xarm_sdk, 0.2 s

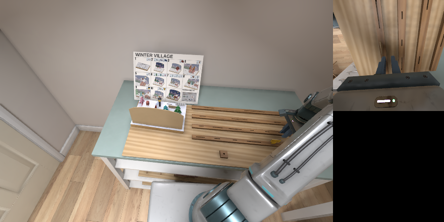R 429 -407 890, 1 0 -100, 100 -6 1, 14. Base. Camera 0 154 1542, 64 3 -77, 5 -100 0
arm.set_servo_cartesian([429.4, -407.2, 890.5, 179.6, 0.0, 86.8])
arm.set_gripper_position(111)
base.move(0.0, 0.0, 0.0)

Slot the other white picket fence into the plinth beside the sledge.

arm.set_servo_cartesian([412.7, -450.0, 878.6, 179.6, 0.2, 86.7])
